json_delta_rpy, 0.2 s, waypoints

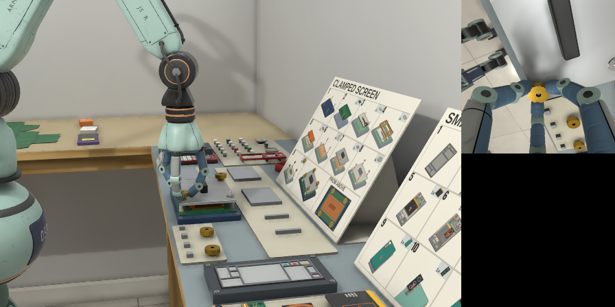R 361 -72 59, 0 0 -100, 63 -77 0, 20, tips 0 -18 146, 16 9 146, -16 8 146. Base. Camera 250 -1191 410, 18 95 -24, 98 -19 -1

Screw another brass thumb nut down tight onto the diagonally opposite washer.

{"arm": {"position": {"x": 0.4, "y": 0.0, "z": 0.3}, "rotation": {"roll": 0.1, "pitch": -0.2, "yaw": -55.0}, "grip": 0.04, "thumb": {"thumb_x": 0.0, "thumb_y": 12.1, "thumb_z": -5.8}, "index": {"index_x": -16.2, "index_y": -8.8, "index_z": -8.8}, "middle": {"middle_x": 17.1, "middle_y": -7.0, "middle_z": -8.0}}, "base": {"forward": 0.2, "left": 0.2, "turn_left": 0.0}}
